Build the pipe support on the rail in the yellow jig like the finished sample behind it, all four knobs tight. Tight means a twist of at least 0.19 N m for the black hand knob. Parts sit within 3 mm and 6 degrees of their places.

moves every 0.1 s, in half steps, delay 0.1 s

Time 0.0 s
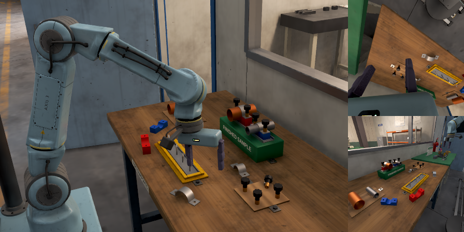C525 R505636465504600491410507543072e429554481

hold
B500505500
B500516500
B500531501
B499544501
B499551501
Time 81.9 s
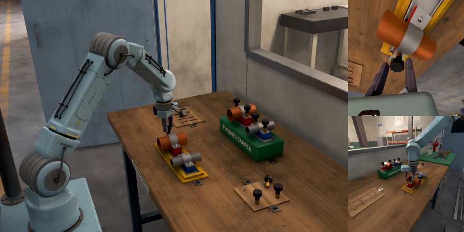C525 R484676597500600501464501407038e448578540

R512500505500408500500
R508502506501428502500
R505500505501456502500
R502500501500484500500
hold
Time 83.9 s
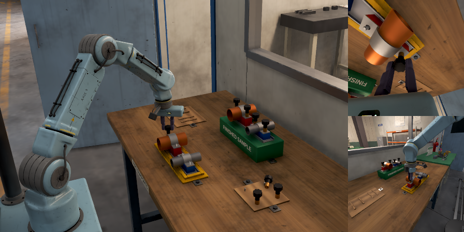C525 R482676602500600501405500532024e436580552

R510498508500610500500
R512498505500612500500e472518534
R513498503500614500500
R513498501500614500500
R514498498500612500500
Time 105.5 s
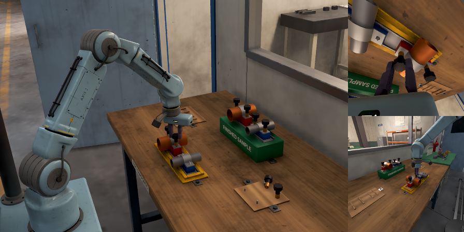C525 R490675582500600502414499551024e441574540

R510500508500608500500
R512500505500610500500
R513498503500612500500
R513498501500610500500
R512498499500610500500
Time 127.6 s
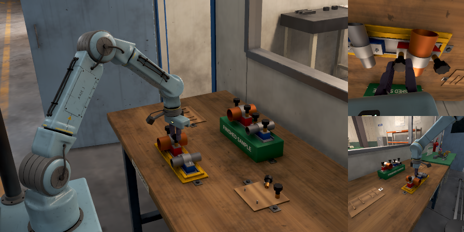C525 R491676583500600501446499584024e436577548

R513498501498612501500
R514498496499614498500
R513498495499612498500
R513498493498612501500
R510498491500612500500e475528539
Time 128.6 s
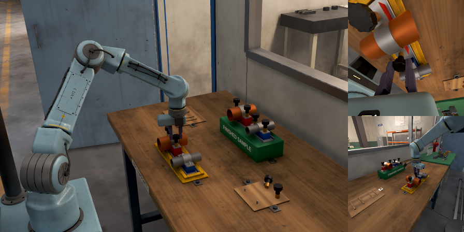C525 R496677581500600501600500500024e423591568

R495496489500608500500
R494496491500600500500
R492496494500582500500
R493494496500570500500
R493494496500560500500
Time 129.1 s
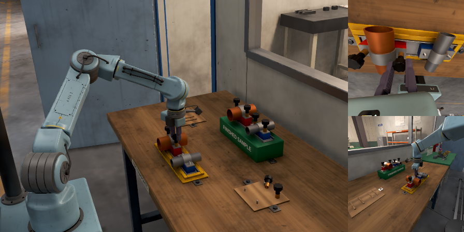C525 R495677578500600501562501422024e417601577

R495494497500550500500
R495494497500542500500e491524515
R496494499500534500500
R496494499500528500500
R498494499500518500500
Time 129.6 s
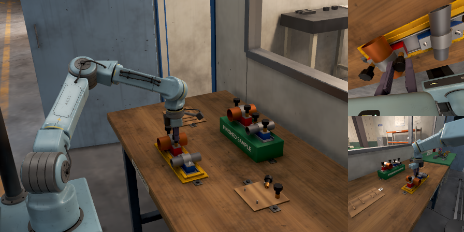C525 R494677578500600500516501401024e414608581

hold
hold
R500500500500500500500
hold
hold
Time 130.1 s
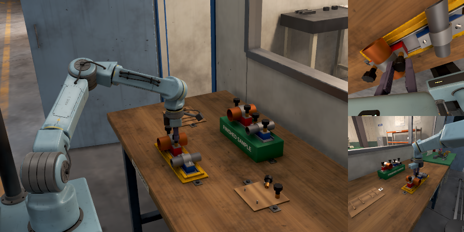C525 R494677578500600500509500400024e414609582

hold
R500500500500500500511
hold
hold
hold
R500498500
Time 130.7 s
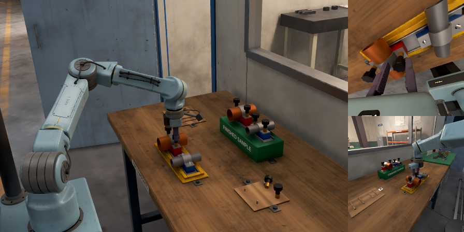C525 R494677578500600500509500400035e414609582

R502482493
R509460485502496499500
R534460464502480499500
R564476442500460500500
R581492431498444501500
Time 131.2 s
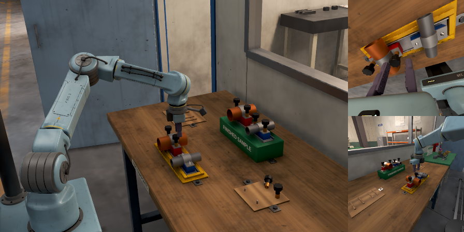C525 R499670572500600501520501402035e417603578

R585502430498434501500
R582506433500430500500
R580508434500428500500
R575506437500428500500
R575508439501426502500
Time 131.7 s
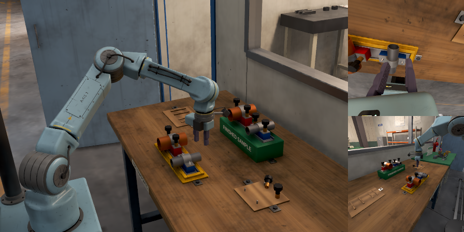C525 R521671553500600500574500433035e442596564

R574508442501426502500
R572508442500428500500
R572506442500426500500e567512441
R571506440500426500500
R573508440500428500500
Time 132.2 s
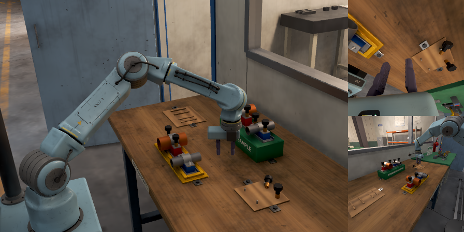C525 R542673537499600500600501497035e463596547

R577508439500428500500
R580510436500428500500
R582510433500430500500
R577510437500440500500
R570512445500450500500
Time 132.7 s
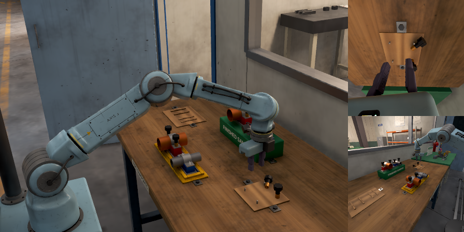C525 R563675519499600500580501560035e482606526

R558516454500462500500
R540522469502478499500
R523522484502488499500
R511512493499494498500
hold
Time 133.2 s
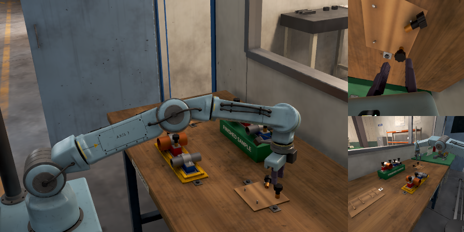C525 R575680510499600500562500579035e494622511

hold
hold
R500520500
R499536498
R499538498
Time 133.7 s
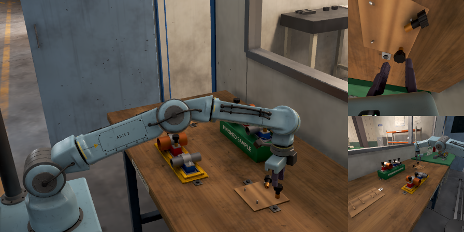C525 R575683510500600500561500579035e494623511

R498528499
R498516501
hold
hold
hold
R502498499500500500482
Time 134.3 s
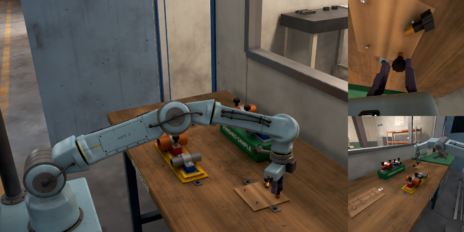C525 R575688510500600500561500579035e494624512

hold
R499500498
hold
hold
hold
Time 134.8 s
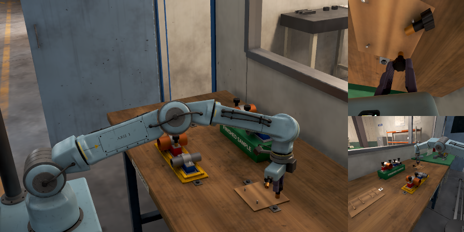C525 R575687510500600500561500579025e494625512

R500494500500500500490
R500484500
R495468503500492500500
R486454510500480500500
R471454522500464500500
R451464535501444502500
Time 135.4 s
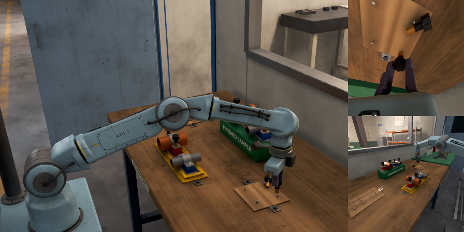C525 R574681511500600500556500583024e493620512

R441476542501432502500e454424537
R442482540498430501500
R447486536498430501500
R449486536501428502500
R451486533501426502500
